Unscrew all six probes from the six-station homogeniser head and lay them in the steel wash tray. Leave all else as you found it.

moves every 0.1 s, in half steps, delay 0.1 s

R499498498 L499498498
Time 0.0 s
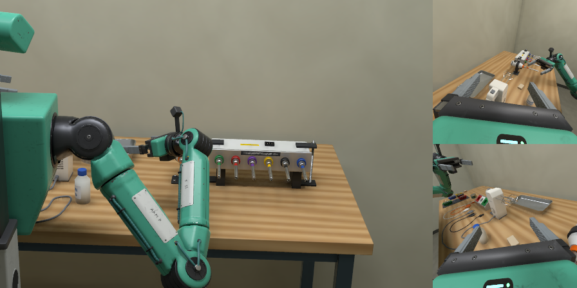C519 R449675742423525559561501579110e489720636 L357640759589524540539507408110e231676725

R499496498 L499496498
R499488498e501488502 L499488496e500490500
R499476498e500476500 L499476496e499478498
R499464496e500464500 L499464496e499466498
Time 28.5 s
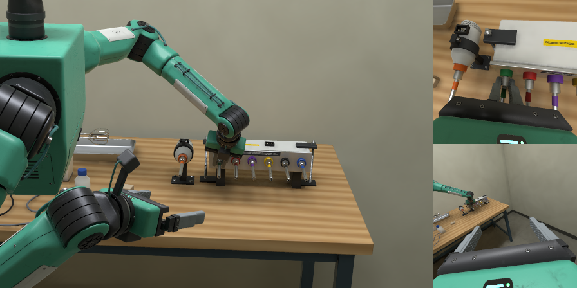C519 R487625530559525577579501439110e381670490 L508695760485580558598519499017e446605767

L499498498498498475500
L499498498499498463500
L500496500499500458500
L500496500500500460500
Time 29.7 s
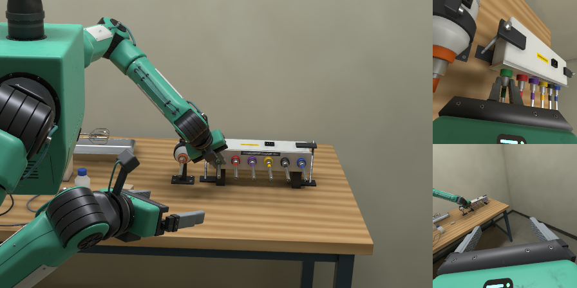C519 R487625530559525577579501439110e382670489 L509695760543570557586448499026e423605774

L497498497501500510500
L496498489500500521500
L495496478499500530500
L495496470500500534500e546494492
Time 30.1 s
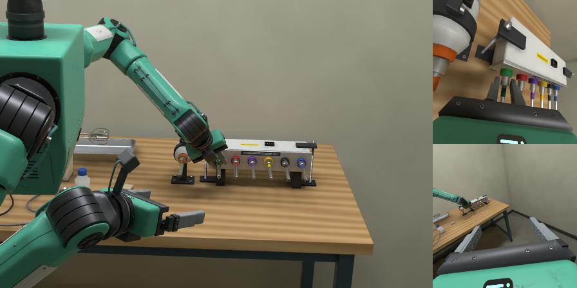C519 R487625530559525577579501439110e382670489 L509695759538573557589454499023e424605774

L496496468500500534500
L496496468500500534489
L495498472500500534500
L500498479500500534500
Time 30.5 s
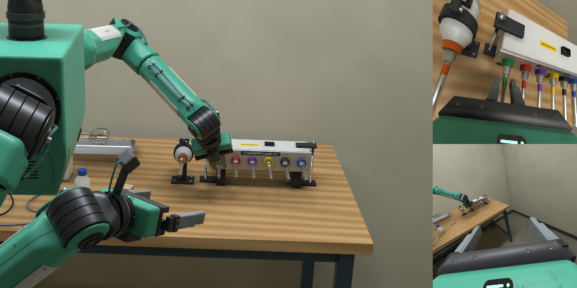C519 R487625530559525577579501439110e382670489 L508695753520580557597476499013e434605772

L507498487502500533500
L508510493502500525500
L506528494499500511500
L505546496
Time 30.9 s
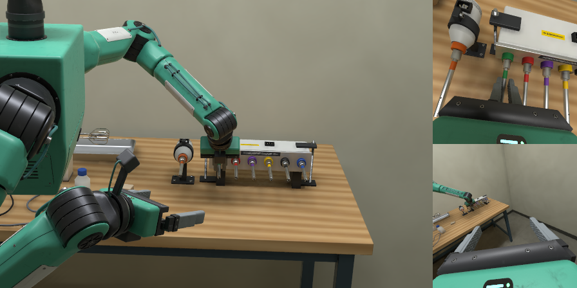C519 R487625530559525577579501439110e382670489 L509696750500582558600500500015e445606768

L506554498
L498550501
L486528502
L482498502
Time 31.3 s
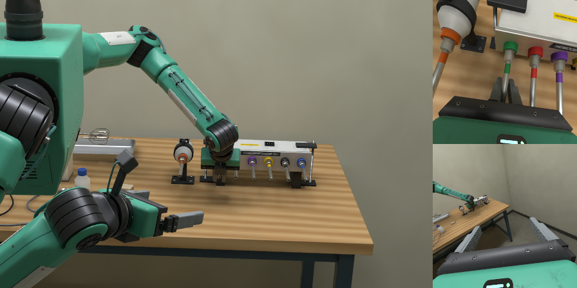C519 R487625530559525577579501439110e382670489 L509704749501582557600500499013e447609767

L485470500
L490450501
L491440499e482474510
L491448497
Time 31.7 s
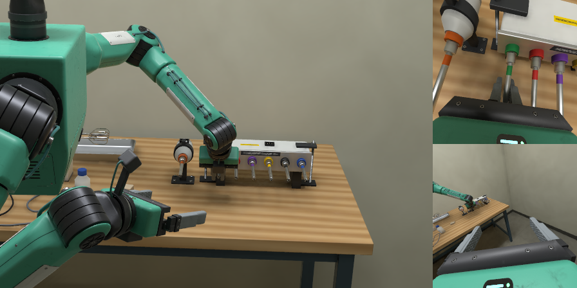C519 R487625530559525577579501439110e381670490 L508701750500582557600500499015e444608768

L491466497
hold
hold
hold
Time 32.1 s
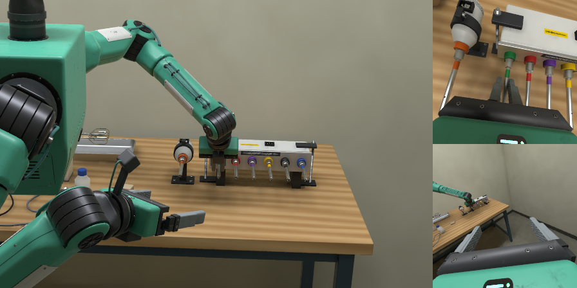C519 R487625530559525577579501439110e381670490 L508695749501582557600499499015e442605769

L497494503501500502513
L503494510
L504494520502500512500
L505498528500500521500
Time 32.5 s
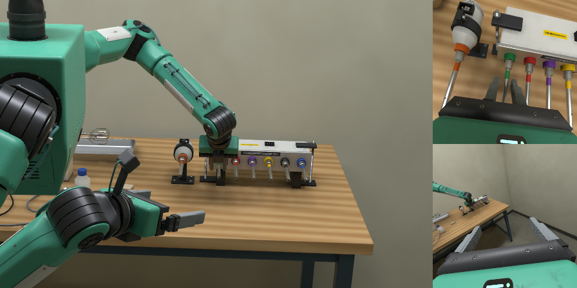C519 R487625530559525577579501439110e381670490 L508694751500582557600500499028e443605769

L504500532500500527500
L500500532500500525500
L498498520501500516500
hold
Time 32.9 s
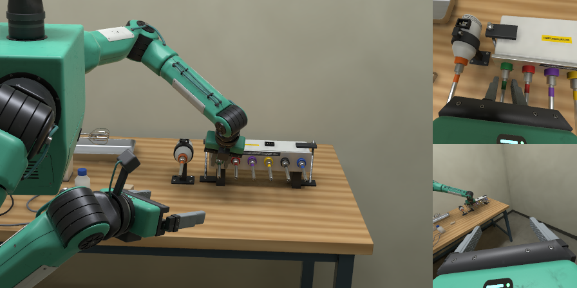C519 R487625530559525577579501439110e382670489 L508694757485581557598518499028e446605767

hold
hold
L496504508
L493508513500498500500
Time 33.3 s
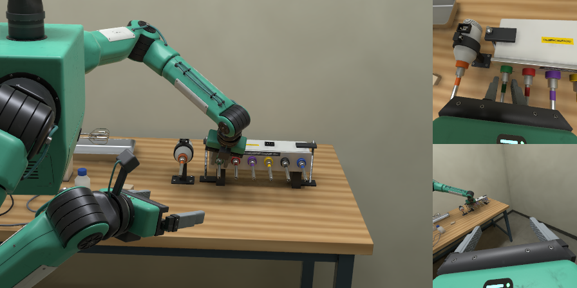C519 R487625530559525577579501439110e381670490 L508694758484580557598519499028e447605767

L495506510
L497500505
hold
hold
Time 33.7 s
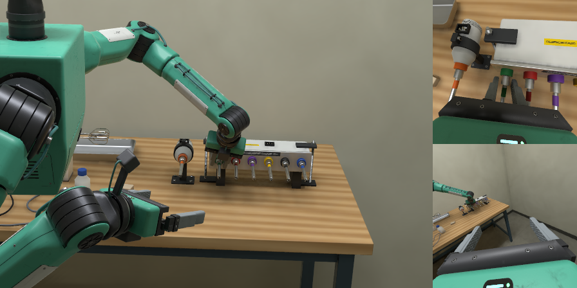C519 R487625530559525577579501439110e381670490 L508696760484580557598520500028e446605767

L499498498500500500472
hold
hold
hold
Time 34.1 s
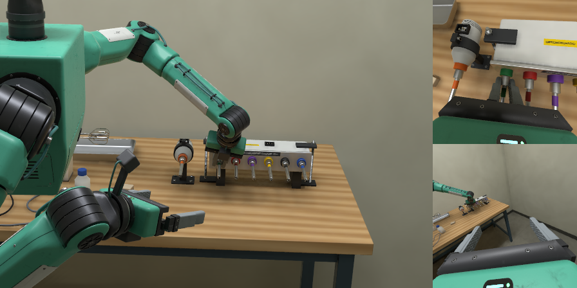C519 R487625530559525577579501439110e381670490 L508696760484580557598520500017e446605767

L497498499499500498500
L497498499499500484500
L500496500500500468500
L500496500500500460500
L500496500499498458500
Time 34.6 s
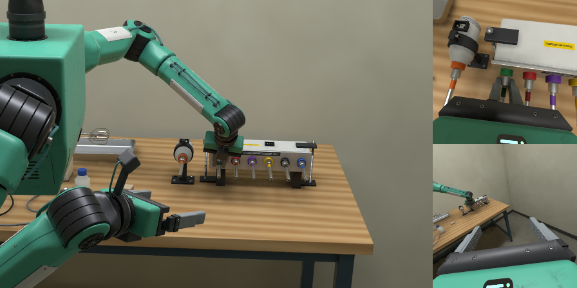C519 R487625530559525577579501439110e381670490 L508696760493582557600509500017e442605769

L500496500499498458500
L500496500500498460500
L500494500500498460500
L500494500500498460500
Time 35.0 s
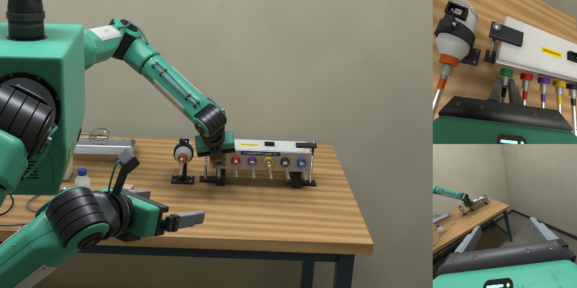C519 R487625530559525577579501439110e381670489 L509696760517580557598479500017e432605772

L500494500500498460500
L500494500501498462510
L498494501500498473507
L497496499500498487500
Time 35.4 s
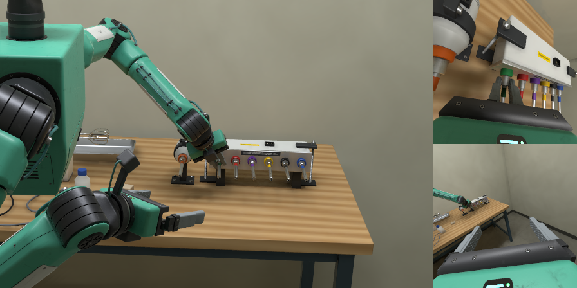C519 R487625530559525577579501439110e382670489 L509695760539572557588452499023e424605774

L497498497501500504500
L496498495501500516500e518492498
L497496484500500525500
L496496474499500530500
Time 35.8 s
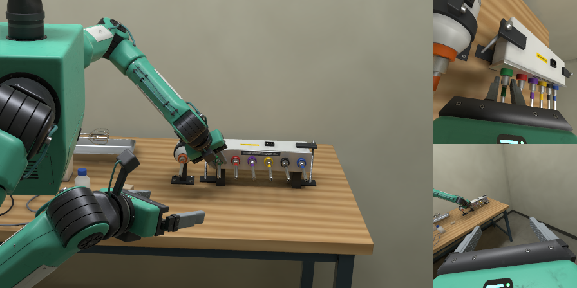C519 R487625530559525577579501439110e382670489 L509695759539572557588452500024e424605774

L494496468500500534500
L496496468501500535488
L497496470500500534500
L498498473500500534500
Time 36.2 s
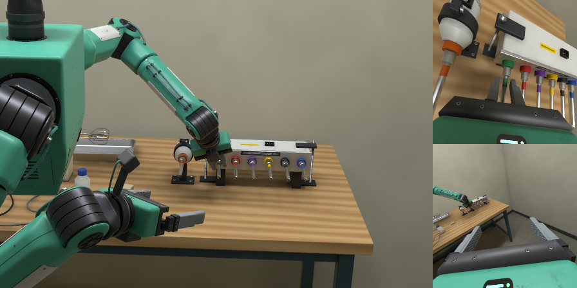C519 R487625530559525577579501439110e382670489 L508695753519580557597477500012e436605771

L503498482500500534500
L508502491501500529500
L507520496501500516500
L507538496
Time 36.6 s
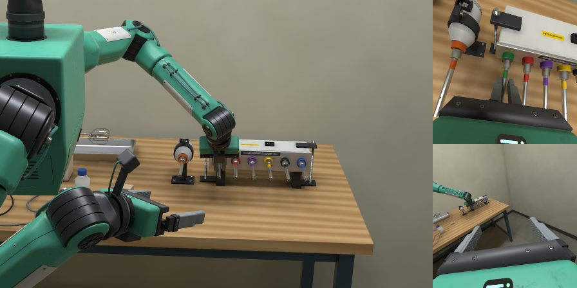C519 R487625530559525577579501439110e382670489 L509695750502582557600497500013e443605769

L506550498
L504550499499500498500
L492534501
L482510502
